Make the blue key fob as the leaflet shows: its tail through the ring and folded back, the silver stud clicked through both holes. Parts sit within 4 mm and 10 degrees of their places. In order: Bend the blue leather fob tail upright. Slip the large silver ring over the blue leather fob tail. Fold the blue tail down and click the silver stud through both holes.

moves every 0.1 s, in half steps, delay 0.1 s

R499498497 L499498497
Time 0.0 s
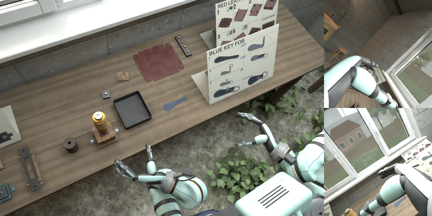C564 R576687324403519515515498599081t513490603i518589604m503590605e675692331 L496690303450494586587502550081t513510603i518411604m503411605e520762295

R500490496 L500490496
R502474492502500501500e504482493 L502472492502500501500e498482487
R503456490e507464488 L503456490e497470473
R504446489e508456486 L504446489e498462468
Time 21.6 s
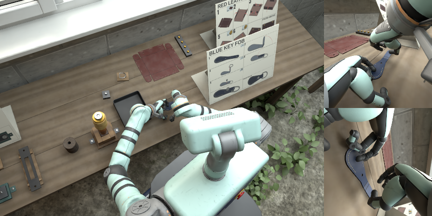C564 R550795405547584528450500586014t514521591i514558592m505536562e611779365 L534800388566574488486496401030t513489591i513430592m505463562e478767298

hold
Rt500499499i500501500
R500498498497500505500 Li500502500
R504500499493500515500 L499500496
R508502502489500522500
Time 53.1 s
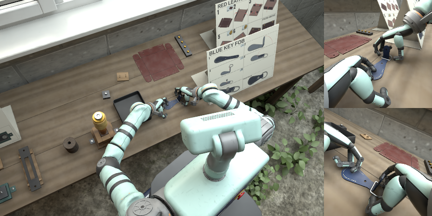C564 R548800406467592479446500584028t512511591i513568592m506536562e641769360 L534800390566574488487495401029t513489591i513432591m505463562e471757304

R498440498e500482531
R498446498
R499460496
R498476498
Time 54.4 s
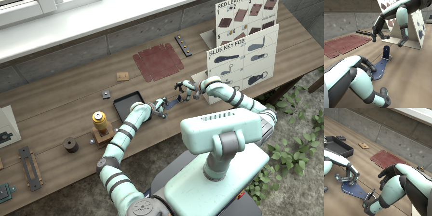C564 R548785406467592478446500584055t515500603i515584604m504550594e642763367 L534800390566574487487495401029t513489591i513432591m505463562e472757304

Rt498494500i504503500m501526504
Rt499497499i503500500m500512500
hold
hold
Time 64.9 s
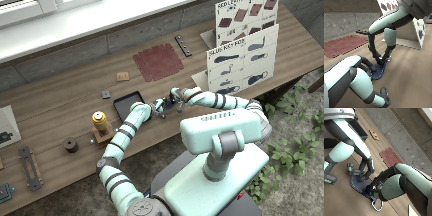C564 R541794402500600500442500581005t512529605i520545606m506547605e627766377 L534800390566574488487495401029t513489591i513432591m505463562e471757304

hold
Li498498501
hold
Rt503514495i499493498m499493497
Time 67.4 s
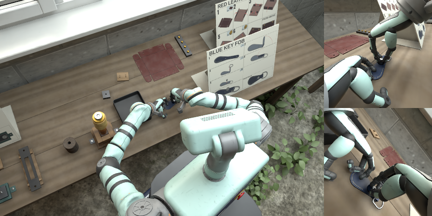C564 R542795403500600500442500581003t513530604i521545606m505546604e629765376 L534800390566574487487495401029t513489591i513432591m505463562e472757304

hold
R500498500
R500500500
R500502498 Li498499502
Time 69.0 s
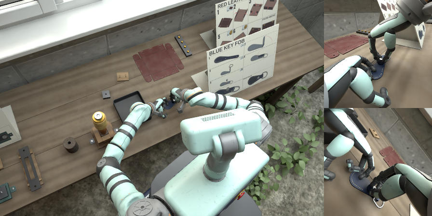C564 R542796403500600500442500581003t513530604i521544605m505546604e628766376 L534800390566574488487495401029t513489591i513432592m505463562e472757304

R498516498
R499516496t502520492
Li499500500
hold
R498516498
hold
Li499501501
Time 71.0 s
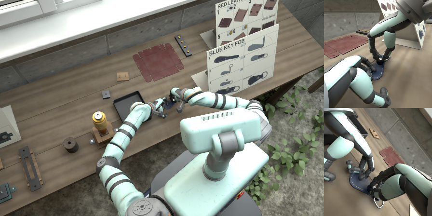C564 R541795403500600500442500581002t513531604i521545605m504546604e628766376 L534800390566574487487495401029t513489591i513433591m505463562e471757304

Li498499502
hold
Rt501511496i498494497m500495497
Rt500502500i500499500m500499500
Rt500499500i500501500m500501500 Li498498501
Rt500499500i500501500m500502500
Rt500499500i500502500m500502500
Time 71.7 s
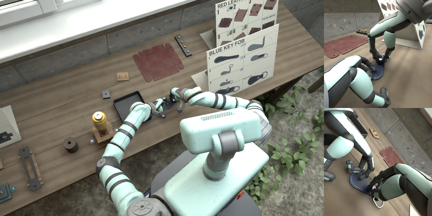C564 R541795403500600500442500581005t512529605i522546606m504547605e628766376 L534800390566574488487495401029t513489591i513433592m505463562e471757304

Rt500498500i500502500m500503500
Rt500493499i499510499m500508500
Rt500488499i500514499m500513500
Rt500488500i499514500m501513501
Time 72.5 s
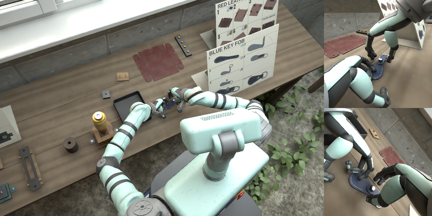C564 R541795403500600500442500581035t512515604i521563605m505563606e628766377 L534800390566574487487495401029t513489591i513432591m505463562e471757304

hold
R500494498
R502480498 Li498498502
R510472508
R526478532
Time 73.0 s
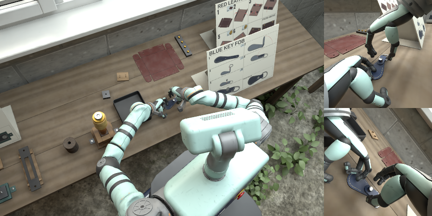C564 R542792404500600500442500581036t512515604i521563605m505563606e628765377 L534800390566574487487495401029t513489591i513432591m505463562e471757304

R541486550
R546490553
R543492548 Li498497501
R531492535
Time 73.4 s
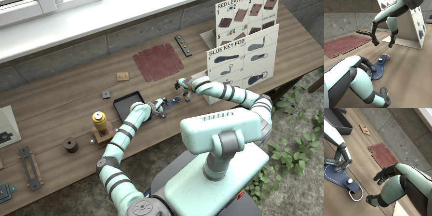C564 R551790415500600500442500581036t512515604i520563605m505563606e636758380 L534800390566574488487495401029t513489591i513433591m505463562e471757304

R518494520
R507498508
hold
hold
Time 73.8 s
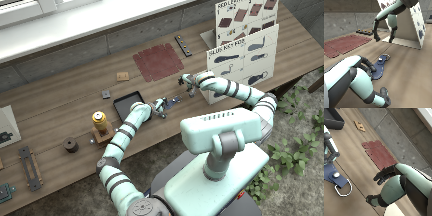C564 R554789419500600500442500581036t512515604i520563605m505563606e640754380 L534800390566574488487495401029t513489591i513432591m505463562e471757304

R495502495499506506500
R490506492499512512500
R486510489498518518500
R483512486497522524500
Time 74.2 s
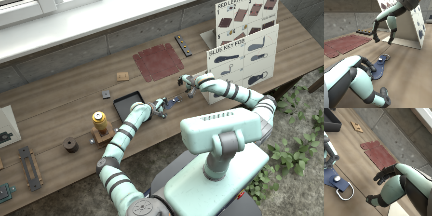C564 R553790418493600499447497585036t512515604i520563605m505563606e639756378 L534800390566574487487495401029t513489591i513432591m505463562e471757304

R483514486499524524500
R483514486501522523500
R484516486502518521500
R488518489501514515500 Li498497502
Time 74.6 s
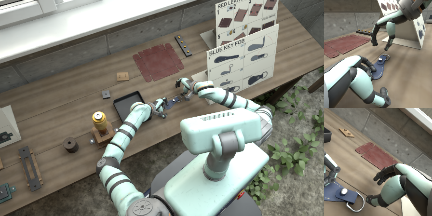C564 R548793416475597501463490593036t512515604i520563605m505563606e638765369 L534800390566574487487495401029t513489591i513432591m505463562e471757304

R493518492501508506500
R498516498
R502510502
R503504505
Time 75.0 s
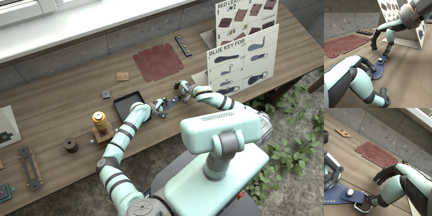C564 R547797416471596502469488594036t512515604i520563605m505563606e636769364 L534800390566574487487495401029t513489591i513432591m505463562e471757304

R503500507500500500500
R503498505
R500492498
R499484494
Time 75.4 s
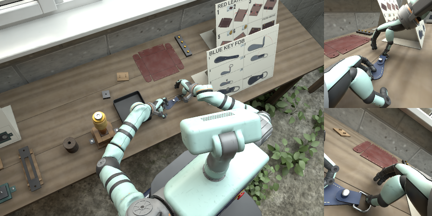C564 R548797417471596502469488594036t513514604i520563605m505563606e637769365 L534800390566574488487495401029t513489591i513432591m505463562e471757304

R507468497
R516456501
R520460504
R518470504
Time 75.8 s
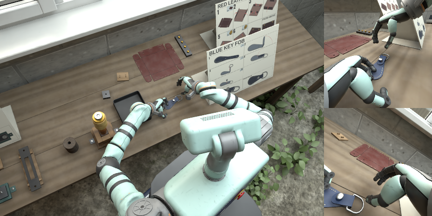C564 R550790417470595502469488594036t512515604i520563605m505563606e639766366 L534800390566574488487495401029t513489591i513432591m505463562e471757304

R510484500
R502494498
hold
hold
R490514492
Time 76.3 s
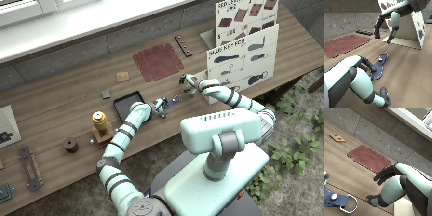C564 R552787418470596502469488594036t512515604i520563605m505563606e641764368 L534800390566574488487495401029t513489591i513432591m505463562e471757304

R480528488
R478534487
R480536488
R488530491
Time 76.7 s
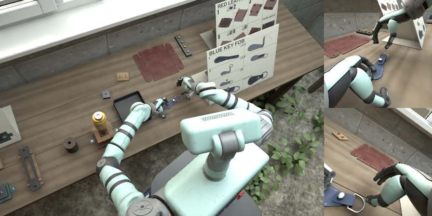C564 R549792417471596502469488594036t512515604i520563605m505563606e638767366 L534800390566574488487495401029t513489591i513432591m505463562e471757304

R498522498
R504512501
R505502503 Li498497501
R503500505
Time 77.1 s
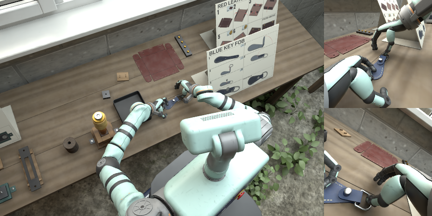C564 R548797416470596502469488594036t513514604i520563605m505563606e637769364 L534800390566574488487495401029t513489591i513432591m505463562e471757304

hold
R500500502t499501500
R498498502
R497494497
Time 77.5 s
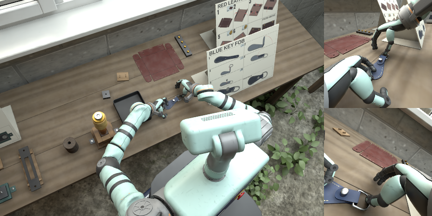C564 R549797417470596502469488594037t514514604i520563605m505563606e637769364 L534800390566574487487495401029t513489591i513432591m505463562e471757304

R497488493
R503470495 Li498497502
R513456499e513476523
R516458501e517472524
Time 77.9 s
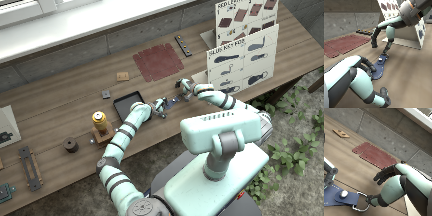C564 R549794417470596502469488594036t513515604i520563605m505563606e638768365 L534800390566574487487495401029t513489591i513432591m505463562e471757304

R516468501
R511482498
hold
R498498498
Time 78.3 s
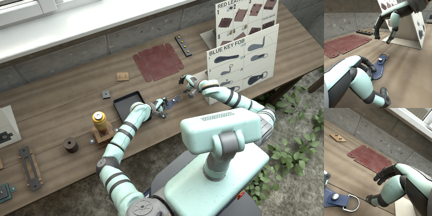C564 R552787418470595502469488594036t513515604i520563605m505563606e641764368 L534800390566574487487495401029t513489591i513432591m505463562e471757304

hold
R498496498 L501504494
R501488494 L501490494
R504478491 L502470490
R507466487 L503446478i499500500
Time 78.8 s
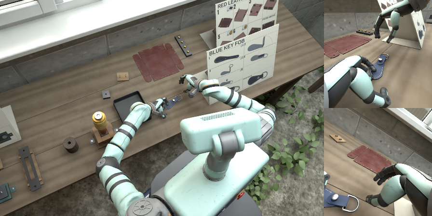C564 R552786418470596502469488594036t513515604i520563605m505563606e641763368 L534799390566574487487495401030t513489591i512430593m505463562e471757304

R509454486 L502430464i500502499
R510452484500500500500 L503426458502500500500i501503498
R507456485 L503432458
R504466489 L503448466
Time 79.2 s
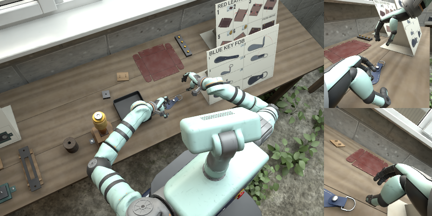C564 R554777415470595502469488594036t513515604i520563605m505563606e644760370 L534786384565575488487495401029t513489591i513431592m505463562e463752301

R504476491 L503466478
L501482488
hold
hold
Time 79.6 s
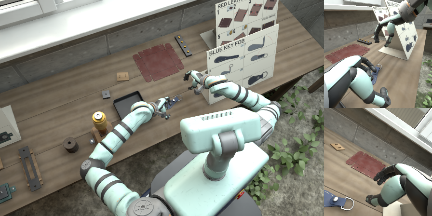C564 R556772414470595502469488594036t513515604i520563605m505563606e645757372 L535778380565575488487495401029t513489591i513432591m505463562e459749300

hold
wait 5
R499496496
hold
hold
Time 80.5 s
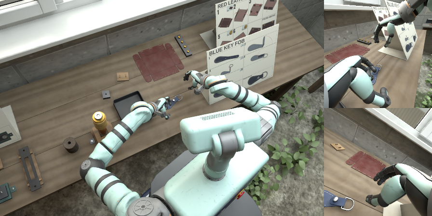C564 R555772414470595502469488594036t513515604i520563605m505563606e645757372 L535778380566574488487495401029t513489591i513432591m505463562e459749300

hold
hold
hold
hold
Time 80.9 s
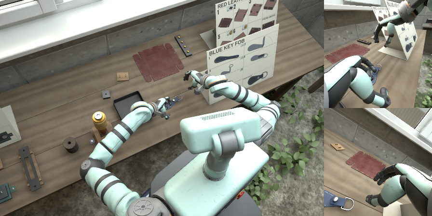C564 R555772414470595502469488594036t513515604i520563605m505563606e645757372 L535778380566574488487495401029t513489591i513432591m505463562e459749300

done
